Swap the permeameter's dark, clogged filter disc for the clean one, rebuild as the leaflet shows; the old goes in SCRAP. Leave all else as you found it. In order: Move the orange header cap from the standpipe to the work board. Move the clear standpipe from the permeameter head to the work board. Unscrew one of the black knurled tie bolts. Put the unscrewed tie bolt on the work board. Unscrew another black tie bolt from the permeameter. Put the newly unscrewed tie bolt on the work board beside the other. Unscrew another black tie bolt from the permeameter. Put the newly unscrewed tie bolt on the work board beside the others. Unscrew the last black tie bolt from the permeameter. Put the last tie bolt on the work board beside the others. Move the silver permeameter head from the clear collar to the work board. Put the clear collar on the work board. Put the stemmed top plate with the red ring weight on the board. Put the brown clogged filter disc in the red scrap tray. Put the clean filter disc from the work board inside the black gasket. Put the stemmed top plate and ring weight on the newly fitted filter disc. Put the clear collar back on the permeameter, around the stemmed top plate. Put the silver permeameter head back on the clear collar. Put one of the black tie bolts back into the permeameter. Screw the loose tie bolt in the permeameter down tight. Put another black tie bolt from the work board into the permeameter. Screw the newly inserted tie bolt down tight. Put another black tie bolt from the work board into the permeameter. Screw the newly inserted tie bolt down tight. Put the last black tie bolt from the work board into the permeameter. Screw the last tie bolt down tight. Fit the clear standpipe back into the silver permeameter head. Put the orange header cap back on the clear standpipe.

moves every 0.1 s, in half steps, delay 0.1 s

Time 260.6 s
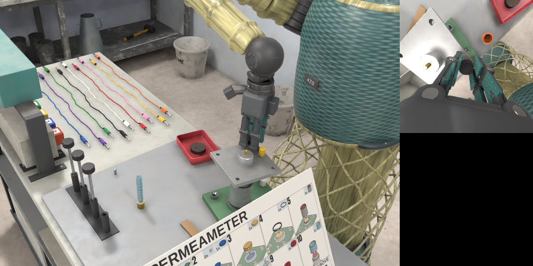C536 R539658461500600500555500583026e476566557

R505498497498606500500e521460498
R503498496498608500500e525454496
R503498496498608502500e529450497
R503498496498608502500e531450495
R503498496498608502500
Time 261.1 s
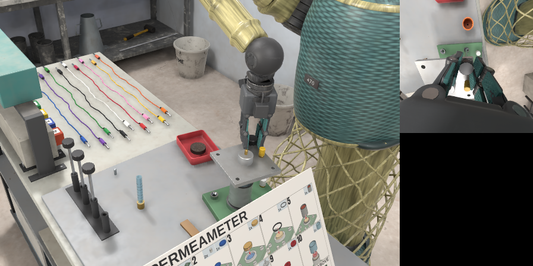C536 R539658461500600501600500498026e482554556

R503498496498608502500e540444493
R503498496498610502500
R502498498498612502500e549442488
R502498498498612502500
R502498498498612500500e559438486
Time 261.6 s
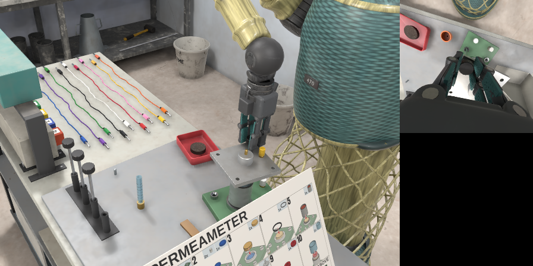C536 R539658461500600500549500413026e493539554

R502498498498614500500e566438483
R502498498500616502500e572438480
R502498498500616502500
R500498498498614500500e587438477
R500498500500578502500e560460482
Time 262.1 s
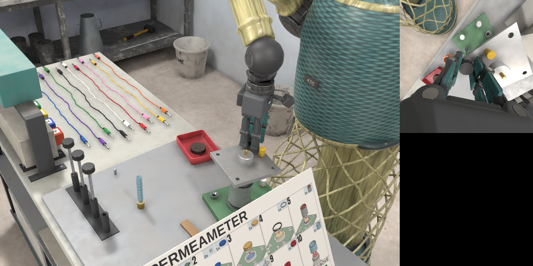C536 R539659461501600500445501416026e512523549

R500498500500530502500
hold
hold
R502498500500450500510
R502498498500400500500e429546524
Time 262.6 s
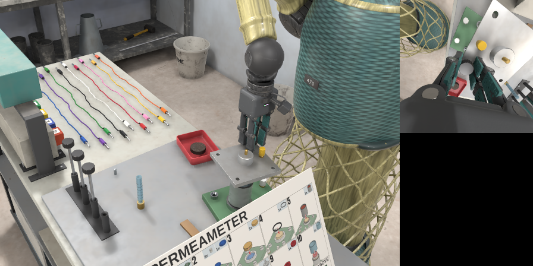C536 R539659461500600500420501440026e519518546

R502498498500384500500e414560528
R500500500500382500500e419564524
R500500500500384500500e428564520
R502500500500388500500e436562517
R500500500500390500500e445560515
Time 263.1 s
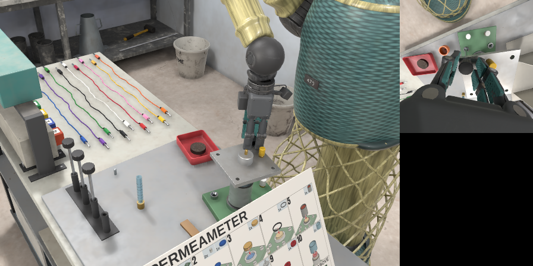C536 R540658461500600500510500400036e499533553

R500502500502390500500e450560510
R500500498502390500500e454558508
R500500498500392500500e460554507
R502500500500394500500e466550506
R502500500500394500500e469548505
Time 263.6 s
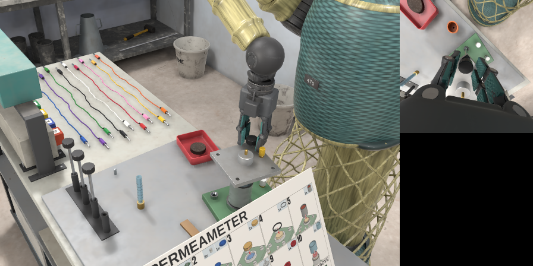C536 R539658461500600500591500459036e486549556

R500502500502394500500e471548503
R500502500502394500500e473546501
R500500498500394500500e477544502
R502500500500394500500e479542502
R502500500500394500500e479542502
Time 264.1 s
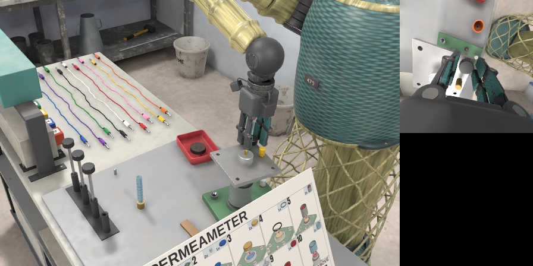C536 R539658461500600500583500555036e478562557

R500500500500396500500e484540499
R500500500502400500485e486536498
R500500500500460502500
R500500498500542500500e506484499
R502500498500588500500e513470498
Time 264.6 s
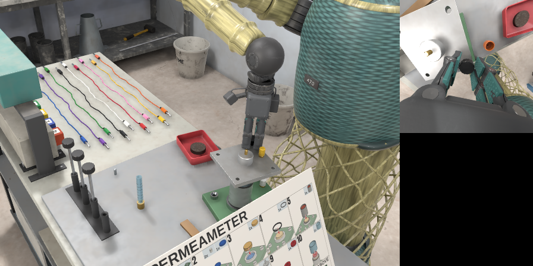C536 R539658461500600500518500598027e474570558

R502500498498600500500e516464501
R502500498498602500494e521460498
R502500498500602500500e521458496
R502500498500602500500e523458496
R502500498498602502500e525456496
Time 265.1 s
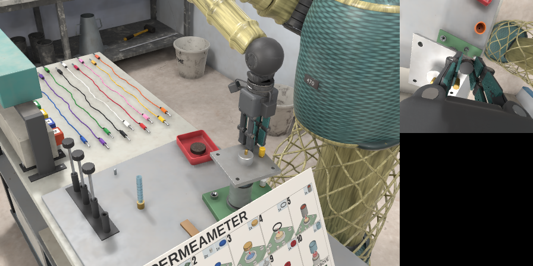C536 R539658461500600500588499547026e478561557

R502500498498602502500
R502500498500600500500e529452495
R502500498500570500500
R502498498500530500500
hold
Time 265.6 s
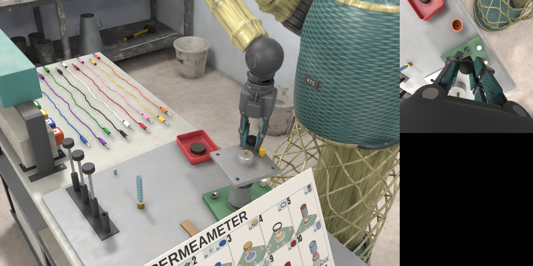C536 R539659461500600500593500463026e485550556

hold
R502498498500520500500e504494499
R502498498500540500500
R504500499500548500500e517476497
R504500499500548500500
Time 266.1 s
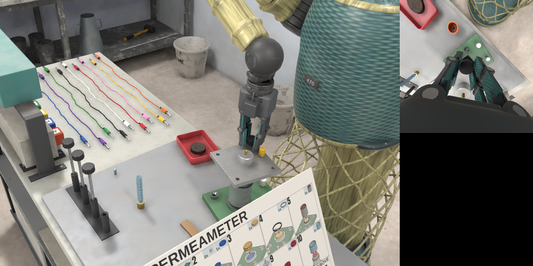C536 R539659461500600500584500446026e487547556

R504500499498550500500e519474495
R504500499498550500500
R502500498500548500500e519476495
R502498498500548500500
R504498499500550500500e523474496
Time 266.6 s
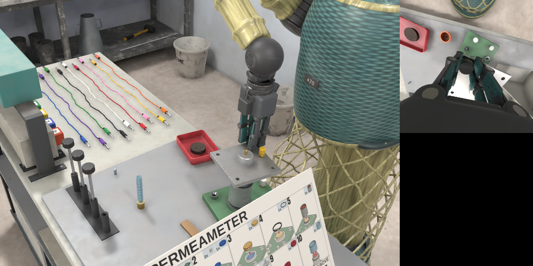C536 R539659461500600500550500414026e492540554

R504498499500550500500
R504498499498550500500e525474494
R504500499500548500500
R504498499500538500500
R504498499500526500500e513486496
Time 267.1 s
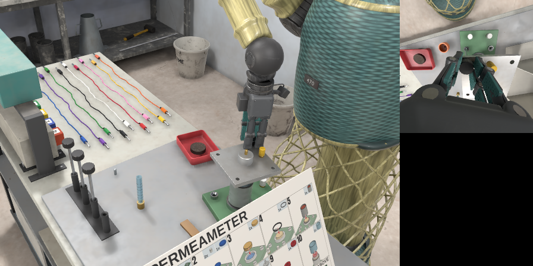C536 R539659461500600500507500400026e499533553

R502498498500520500500
R502498498500518500500
R502498498498518500500
R502498498498518500500
R502498498500518500500e509492497
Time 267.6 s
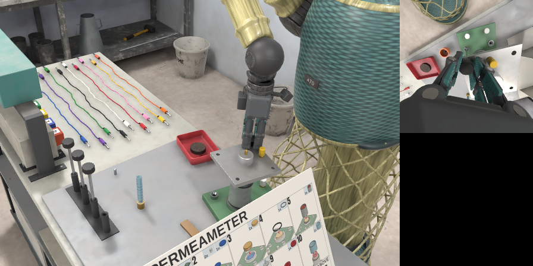C536 R539659461500600500488500401026e502530552

R500500500500496500500
R500500500500490500500
hold
hold
hold
R502500500500514500500
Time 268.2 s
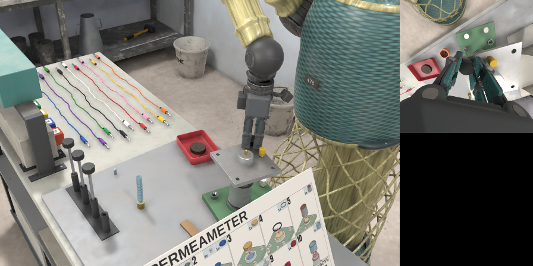C536 R539659461500600500486500401026e502530552

R500500500500526500500
R502500500500522500500
R502500500500512500511
hold
hold
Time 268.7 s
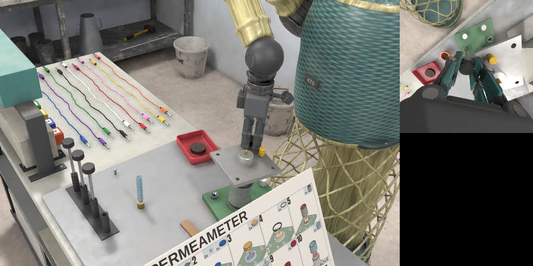C536 R539659461500600500474500403030e505528551

R500498498
hold
hold
hold
R500476500e500496514
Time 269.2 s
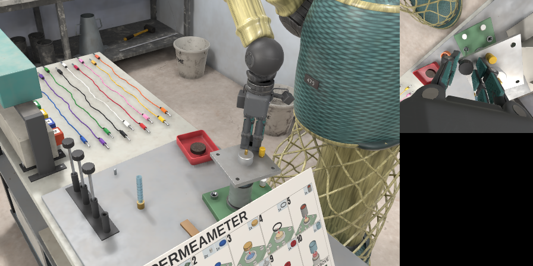C536 R539659461500600500473500404038e505527551

R500452500500496500500e499490530
R492428499500482500500e492494543
R480416497500464500508e479504551
R453420488500452500500e463522550
R428434479502446500500e455536539
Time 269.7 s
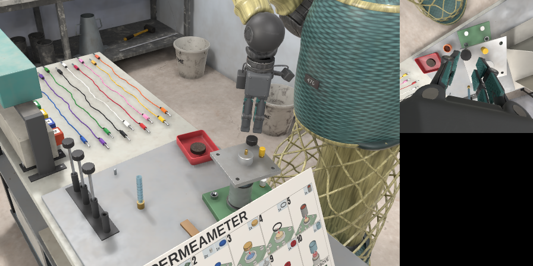C536 R536642460500600499491499400042e503527560

R413452475502444500500e450548528
R405468473502442500500e450552518
R401480473500442500500e452554510
R398486470500444500500e457554505
R398494470500444502500e462554497
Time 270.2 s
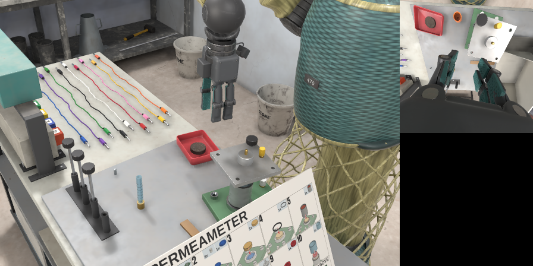C536 R511631454501600500544499410046e490539568

R399498472500442502500e465554494
R399500472500442502500e467552490
R400504470500444502500e470552485
R398508470500444502500e473552481
R398510470500442502500e477550478
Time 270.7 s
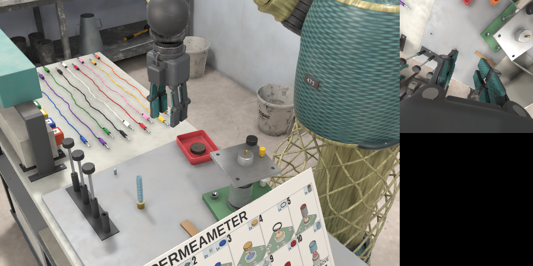C536 R483631446501600500584499445046e480554566

R400514470500442502500e480550474
R402518471500444502500e481550470
R401526473500444502500e483550469
R403534473500444502500e484556463
R411546474500442502500
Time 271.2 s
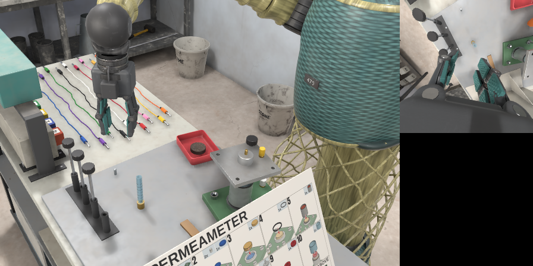C536 R455636439501600500600499497046e474568559

R421558476500442502500
R444564482500444502500
R466564488499446504500e489550484
R485554493499456504500
R494538497500470502500
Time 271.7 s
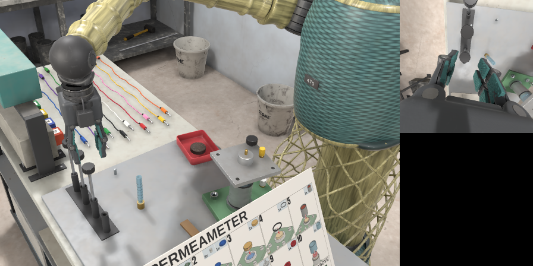C536 R439652435500600500588499547046e471583551

R500518498500484500500
R502506498
hold
hold
hold
R498512502500500502492
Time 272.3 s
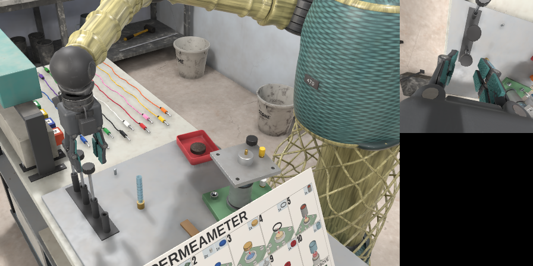C536 R439656435500600500583499556046e470586550

R495526503
R496530501
R498526500
R502516500e495514503
R502510500
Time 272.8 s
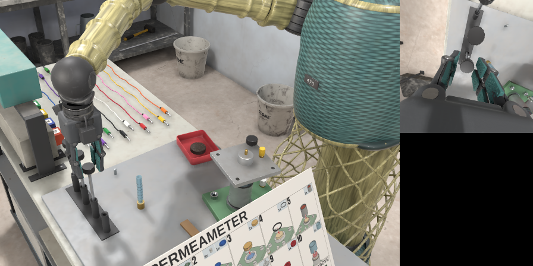C536 R438662435500600500583500556038e470588550

hold
hold
R502500498498500500483
hold
hold
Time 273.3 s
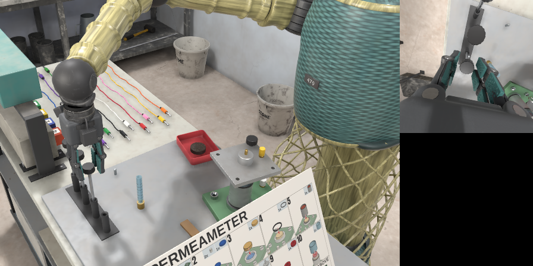C536 R438663435500600499583501556038e469590551

hold
hold
hold
hold
hold
R500474500502498500500
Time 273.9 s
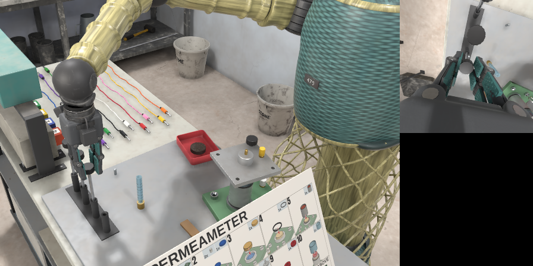C536 R438663435500600499583501556027e469590551

R500448500502490500500
R502418500500470500500e508470503
R506402501500450502500e507468505
R516396501500440500500e510462504
R533400498502440500500e512460502
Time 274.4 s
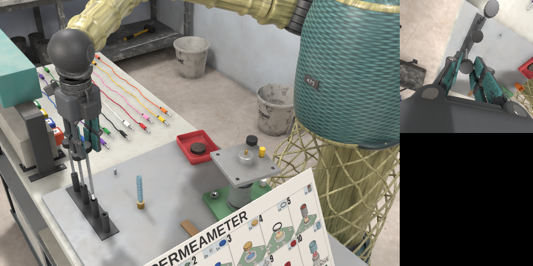C536 R439644435499600500564501577027e471583551

R556412495502440500500e512462502
R574426493502440500500e511466504
R587436493500440500500e510470504
R592444494500440498500e510474504
R597452492502440498500e511478498
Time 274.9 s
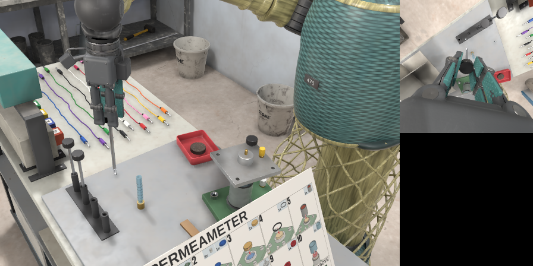C536 R457623433499600499512501599027e474573553

R599458491502440498500e510482492
R601458491502440498500e510482492
R601458491500440500500e510482488
R601460493500440500500e513482486
R601464493502440498500e514486480
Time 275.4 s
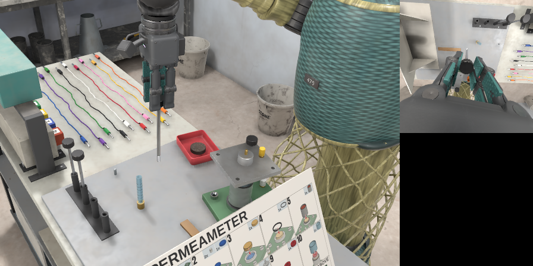C536 R484611431499600499455500589027e477567551

R603466491502440498500e513490474
R605470490500440498500e513492472
R605480490500440498500e513494470
R605492492502440498500e514500464
R595512492502440500500e508512465
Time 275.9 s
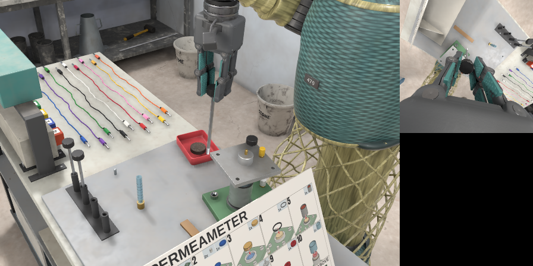C536 R513603429499600500413500550027e480564544

R579534491500442500500e502526468
R550552494500446498500e492538476
R523564498500452498500e486546485
R506556499500472498500e487538494
R502540500e492522497
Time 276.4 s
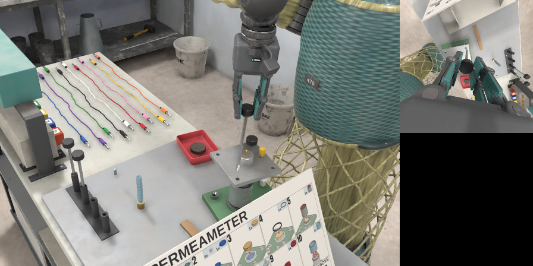C536 R528615428500600500400500502027e480571537

R502518500e496510499
hold
hold
hold
hold
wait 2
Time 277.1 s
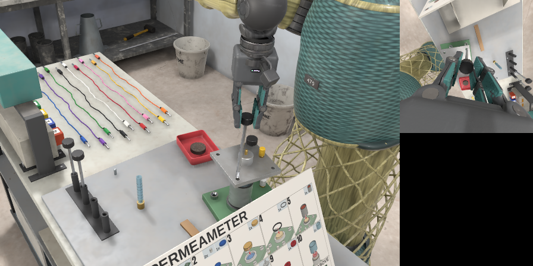C536 R528619428500600500400500501027e479575537

R502502500
R504504501
R504508501
R502510500
R500510500
R500508500
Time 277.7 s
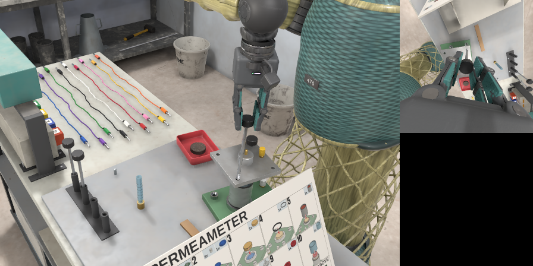C536 R528620428500600500400500501027e479575537

R502506500
hold
hold
hold
R500522500
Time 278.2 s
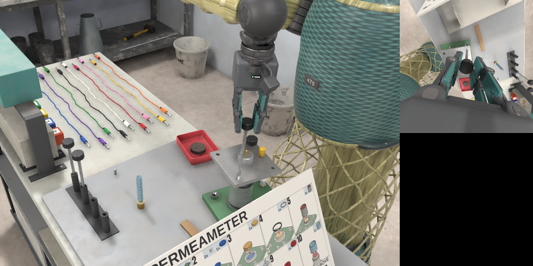C536 R528622428500600500400500501027e479576537

R498548500e490528498
R496568499e486540498
R498580500e486544498
R498584502e488542498
R498582502e490540498
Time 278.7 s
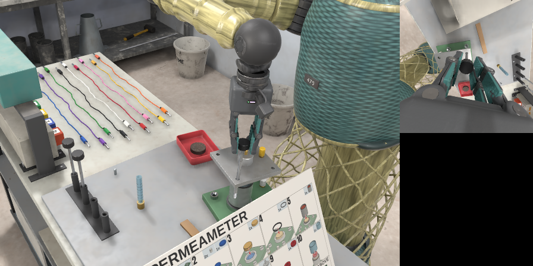C536 R528638428500600500400500501027e476583536

R498572502e492536497
R500558500e495530495
R500540500e497522495
R500528500
R500520500
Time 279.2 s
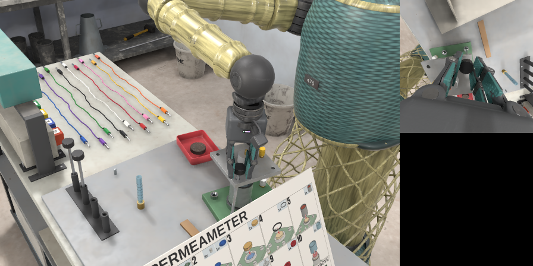C536 R528655428500600500400500501027e474592535

R500516500
R500510500
hold
hold
R502502498500542500500e503496496
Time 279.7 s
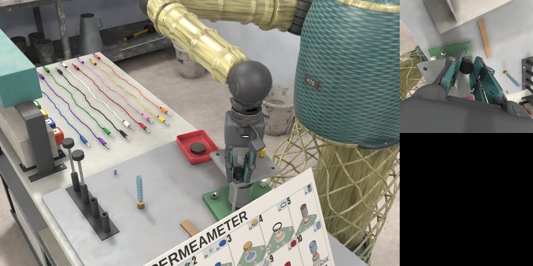C536 R527657428500600500400500502026e474594536

R502502498500586500500e505486497
R502502498498600502500e504480501
R502502498498602502500e507478497
R503502496498604500500
R503502496498604500500e506478499
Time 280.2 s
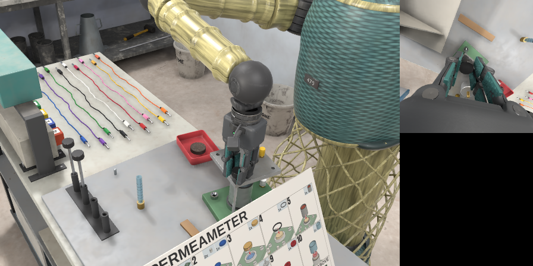C536 R527657428500600500431500573026e475590536

R503502496498602500500
R503502496498602500500e509474497
R503502496498604500500e509476497
R503502496498604500500e508476499
R503502496498602500500e508476499
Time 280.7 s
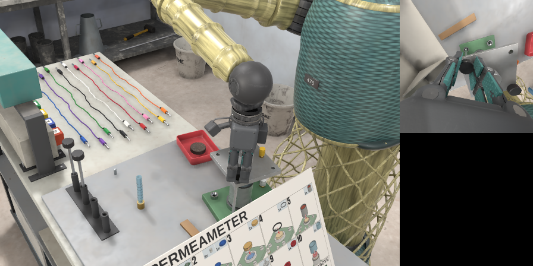C536 R527657428500600501522499598026e477583535

R503502496498602500500
R503502496496604501500e512468500
R501502496496604501500
R501502496498604500500e513470498
R500502498498604502500
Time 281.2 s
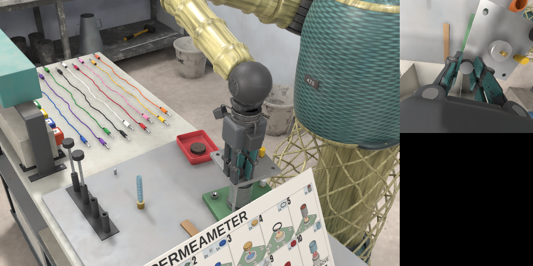C536 R527657428500600500593500537026e480574535

R500502498498604502500e519460497
R500502498498606502500e519464497
R500502498498608502500e521462496
R500502498498608502500
R500502498498606502500e530452493
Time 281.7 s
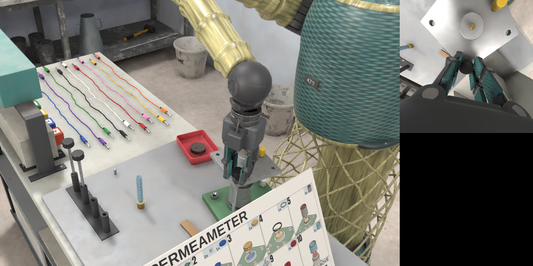C536 R527657428500600500581500441026e484564535

R500502498498606502500e530456493
R500502498498606500500e532454491
R500502498498608500500e536452490
R502502498498608502500e541450489
R502502498498608502500
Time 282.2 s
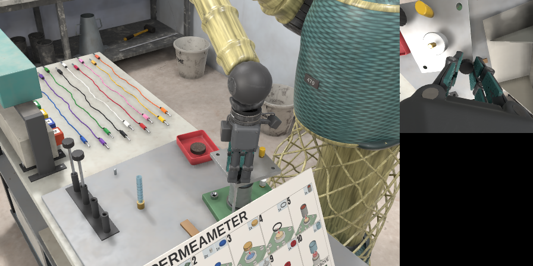C536 R527657428500600500492500400026e493551533

R502502498498610500500e551446487
R502502498498614500500e553448485
R502502498498610500500e558450482
R502502498500568502500
R502502498500524502500
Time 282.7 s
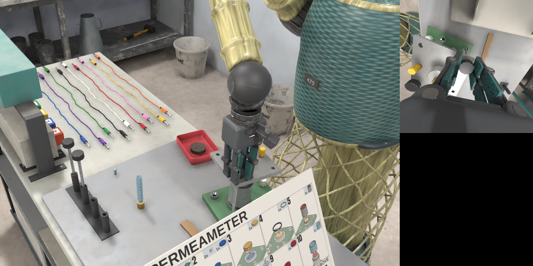C536 R527657428500600500411500454026e507537529

hold
hold
R500500500500500500500
hold
hold
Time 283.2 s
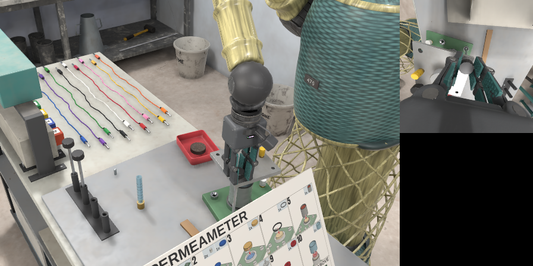C536 R527657428500600500409500459026e509535528

hold
R502500498500452500510e472522507
R502502498500406500500e449544515
R498502500500390500500e442554516
R498502500500390500500e445556515
R502500500502390500500e451554512
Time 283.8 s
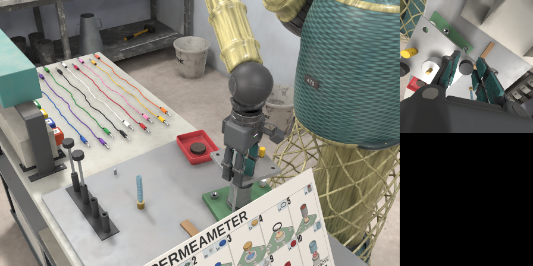C536 R527658428500600500445500416036e501543531

R502500500502392500500e456554509
R500500500502394500500
R500502500500394500500e466548508
R502500498500392500500e464552510
R500500500502392500500e469550505
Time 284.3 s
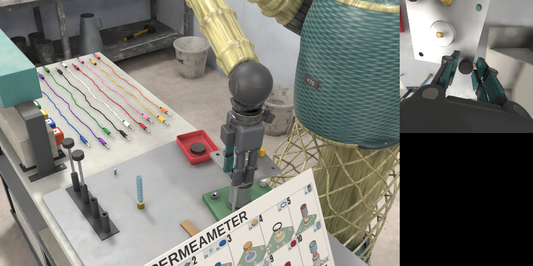C536 R527658428500600500543500410036e489557534

R500500500502394500500
R502502500502394500500e477542502
R502500500502394500500e477544502
R500502498502396500500e481540503
R500502498500396500500e484538501
